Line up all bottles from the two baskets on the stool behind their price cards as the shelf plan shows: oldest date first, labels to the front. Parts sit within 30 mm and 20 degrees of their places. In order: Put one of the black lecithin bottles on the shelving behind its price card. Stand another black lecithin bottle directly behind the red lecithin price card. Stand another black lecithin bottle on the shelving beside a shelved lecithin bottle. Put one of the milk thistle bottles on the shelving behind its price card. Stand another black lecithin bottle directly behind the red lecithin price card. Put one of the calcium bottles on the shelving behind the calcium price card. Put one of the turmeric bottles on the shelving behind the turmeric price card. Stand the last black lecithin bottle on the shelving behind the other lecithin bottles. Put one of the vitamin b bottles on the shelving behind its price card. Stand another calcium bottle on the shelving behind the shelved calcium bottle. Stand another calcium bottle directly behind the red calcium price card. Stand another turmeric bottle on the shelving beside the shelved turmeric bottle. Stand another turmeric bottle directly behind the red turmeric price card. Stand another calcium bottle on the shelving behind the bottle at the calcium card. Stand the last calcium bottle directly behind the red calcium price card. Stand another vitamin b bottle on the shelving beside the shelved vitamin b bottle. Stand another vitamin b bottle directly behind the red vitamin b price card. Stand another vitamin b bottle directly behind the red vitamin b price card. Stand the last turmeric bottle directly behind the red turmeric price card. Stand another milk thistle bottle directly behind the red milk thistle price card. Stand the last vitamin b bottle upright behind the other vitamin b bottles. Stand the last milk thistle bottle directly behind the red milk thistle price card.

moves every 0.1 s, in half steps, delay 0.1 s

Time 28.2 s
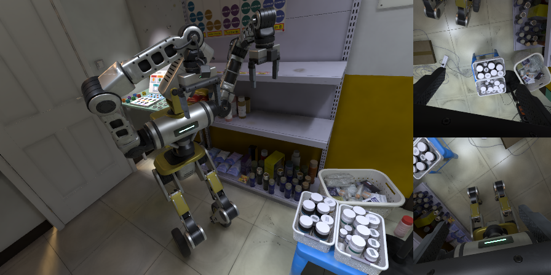C532 R488567397500600500417500445110e423536377 L548566442500600500583500556110e534541506

hold
R489512485
R473532461
R456552434
R445564418e433534443
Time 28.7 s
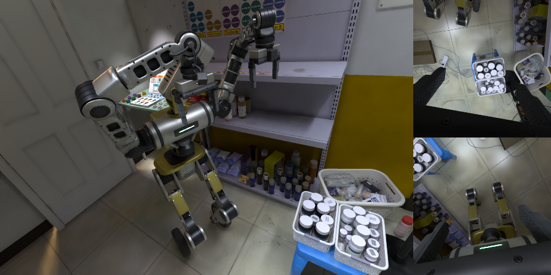C532 R483573389500600500417500445110e416539370 L548566442500600500583500556110e534541506

R441568412e425540447
R441570412e428546450
R445564420e435546458
R453556432
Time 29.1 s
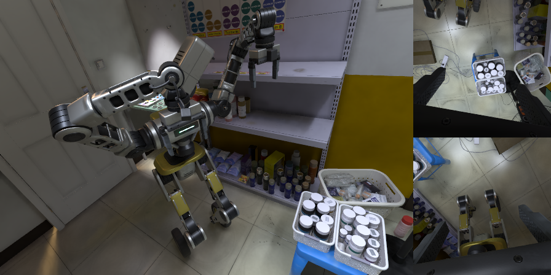C532 R471587371500600500417500445110e401548359 L548566442500600500583500556110e534541506

R469536455
R487514479
hold
hold
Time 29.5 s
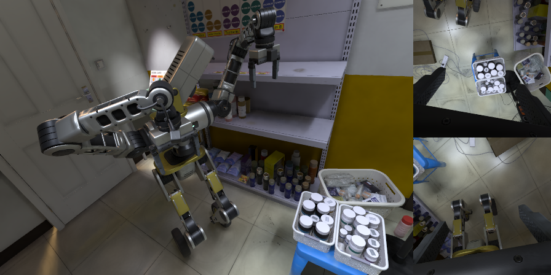C532 R467592365500600500417500444110e396552356 L548566442500600500583500556110e534541506

R500500500
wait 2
L501500503
L502500505497500501500
L504502510497498503500
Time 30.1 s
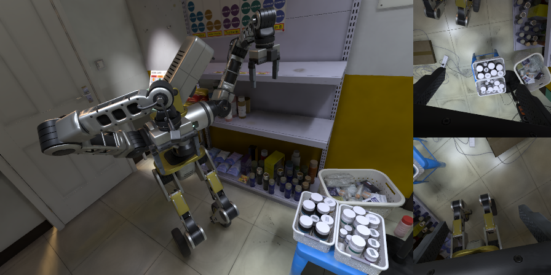C532 R467592364500600500417500445110e397552356 L548566442500600500583500556110e534541507

L507504514494498504500
L509504519491498505500e503516525
L511506524491496507500e502520531
L513508527490496509500e506528533
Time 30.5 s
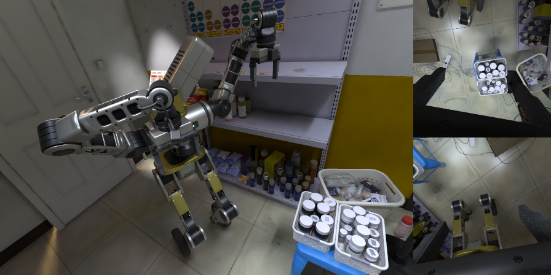C532 R467592364500600500417500445110e397552356 L550567446497600494582506557110e535545512

L514512530487498510500e511534535
L514514530485500509500e512540538
L512518529485500511500e516546539
L510522528484502513500e517552537
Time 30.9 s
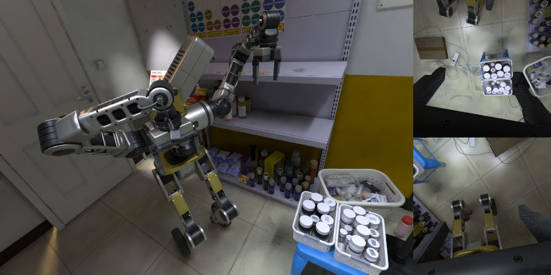C532 R467592365500600500417500445110e397552356 L552569452490598484581517557110e538554520

L509526525483504515500e520558535
L507528520482506516500e524564530
L505532513482510516500e529568523
L501534507480514516500e532572518
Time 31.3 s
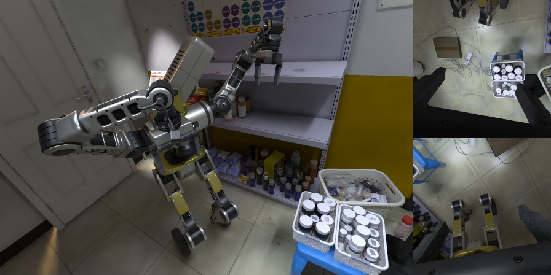C532 R467592365500600500417500445110e397552356 L554575457478593472580534550110e543568527

L496534498480516516500e534572508
L491534490483520515500e538570497
L486532481484524513500e543570486
L479528474483528510500e545566476
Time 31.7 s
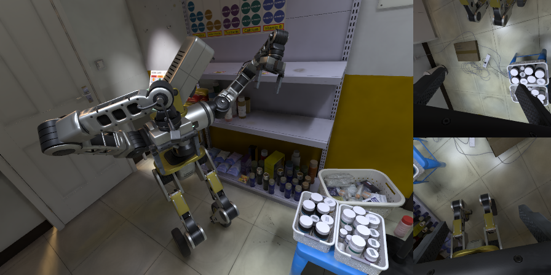C532 R467592365500600500417500445110e397552356 L553582456466586463580547536110e549580528

L472524469484532508500e545558465
L467520465487536505500e547550455
R500500500 L460516461488538502500e549538445
L454510459490538498500
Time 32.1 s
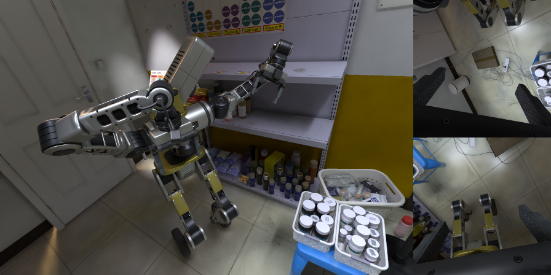C532 R467592365500600500417500445110e397552356 L547587450452579463583555511110e559592521

L450506459492538494500e540518430
Re500500500 L449504461495538491500e537504427
L449502461498536488500e531490426
L451502458503530484500e528474418
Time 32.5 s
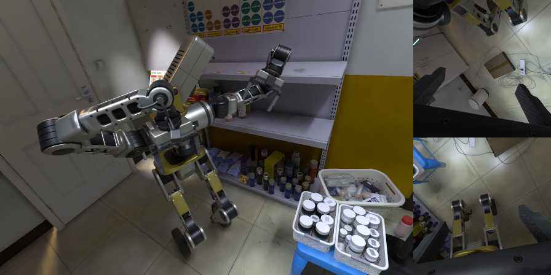C532 R467592365500600500417500445110e397552356 L536589440446580475584551481110e570595503

L457504452509518484500e521466424
L472508447514504487500e512458431
L488512441517490485500e505456441
L500516437519478486500e499456450
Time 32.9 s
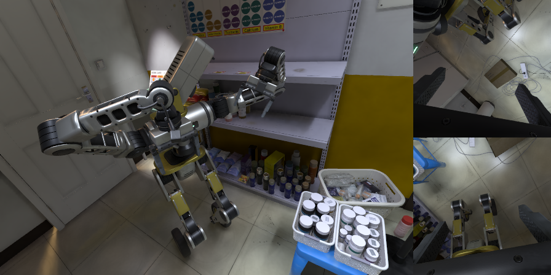C532 R467592365500600500417500445110e397552357 L529590431452587486586544474110e573589490

L510520439521470487500e496458457
L518522442520466484500e494460463
L523524445518464484500e492462468
L527522451516464483500e488462471
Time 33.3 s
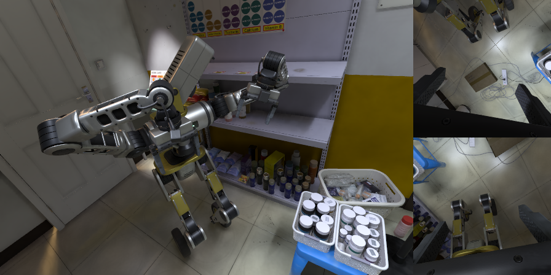C532 R467592365500600500417500444110e397552356 L531595416465594492594535502110e572578478

L531520457514466482500e487462475
L532520461512468481500e487464479
L531518467510468480500e487468479
L532514475509470480500e487470484
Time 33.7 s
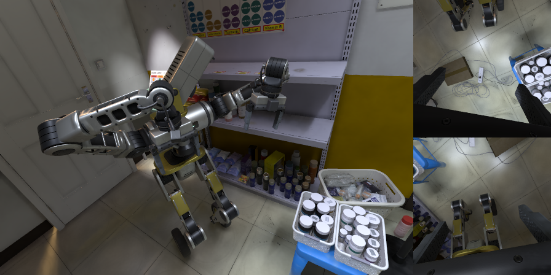C532 R467592365500600500417500445110e397552357 L537599408478597495594523526110e570572474

L533512479506474481500e486472487
L529510482504478484500e487476490
L526506485504480486500e489480491
L524504489503484488500e490482492
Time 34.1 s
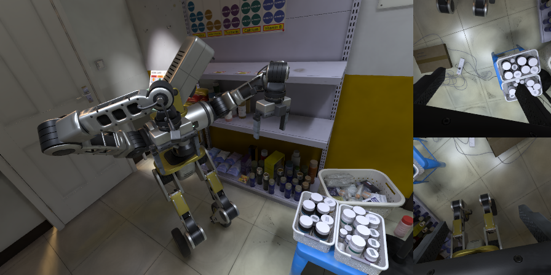C532 R467592365500600500417500445110e397552356 L544601403492600498589508546110e567566471

L518502493502488490500e493486495
L513502495501490492500e495490496
L508502497e496494498
L504500500501498498500
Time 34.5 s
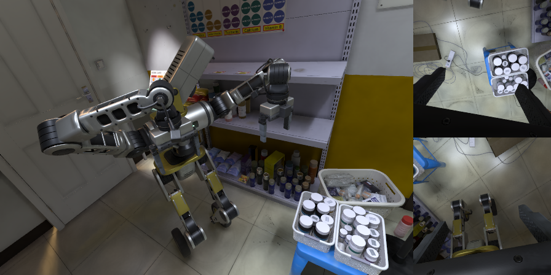C532 R467592365500600500417500444110e397552356 L549602401500600500583500555110e566563470

hold
L500500500
hold
hold
B503500505
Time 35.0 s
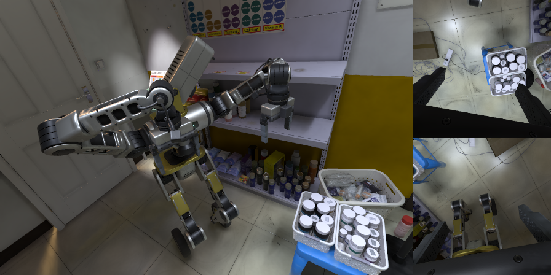C532 R467592365500600500417500445110e397552356 L549602401500600500583500555110e565563470

B511500516
B520501530
L503502499 B529501543
B537502554
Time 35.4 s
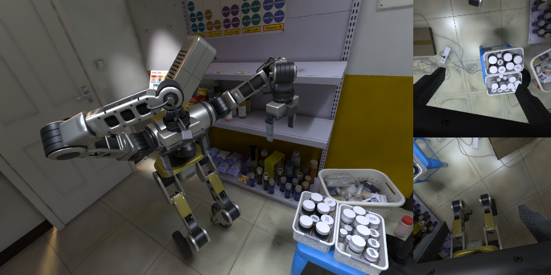C532 R478592360500600500422500438110e409552347 L557602404500600500579500562110e568563473

R503500499 L502500501 B543502564
B547503570
B550503574
R500500503 B551504576
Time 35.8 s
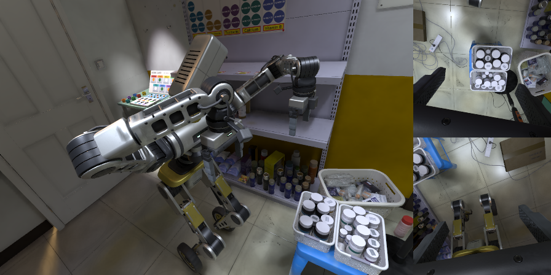C532 R509592353500600500436500423110e444552326 L578602412500600500564500577110e574563482

B550504576
L500500503 B547503572
B543503565
R499500498 B538502557
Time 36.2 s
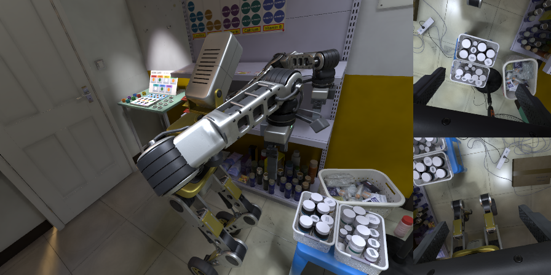C532 R543592353500600500454500411110e485552312 L597602425500600500546500589110e579563493

L500500500 B531502547
B523501535
B514500521
L499498498 B505500508
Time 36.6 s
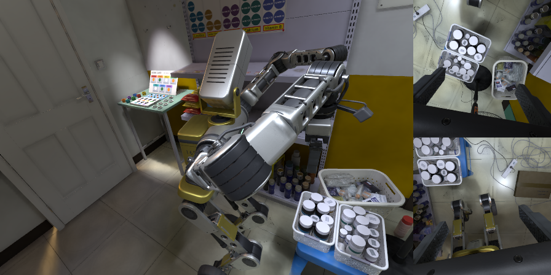C532 R560592356500600500464500407110e507552309 L606602433500600500536500593110e580563499

R496500498 L498498497
hold
hold
hold
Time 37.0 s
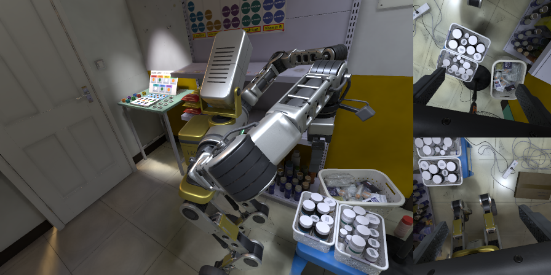C532 R560592356500600500464500407110e507552309 L606602433500600500536500593110e580563499

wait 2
E500491
E500468
E499435
E499402
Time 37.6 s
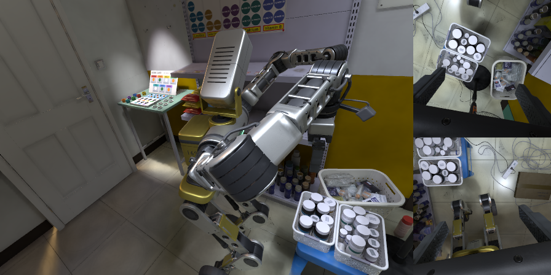C532 R560592356500600500464500407110e507552309 L606602433500600500536500593110e580563499

E498376
E498363
E498364
E499379
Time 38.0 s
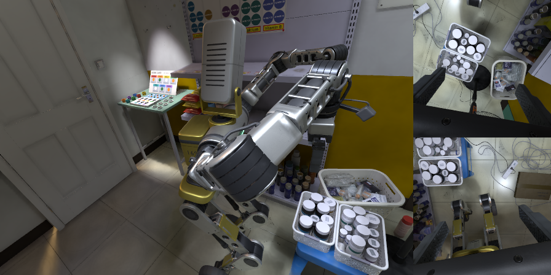C532 R560592356500600500464500407110e507552309 L606602433500600500536500593110e580563499

E499407
E500444
hold
hold
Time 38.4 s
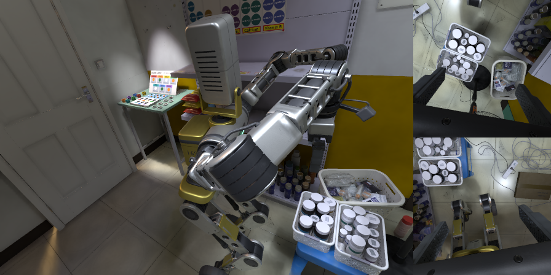C532 R560592356500600500464500407110e507552309 L606602433500600500536500593110e580563499

hold
hold
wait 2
E498501
E485509
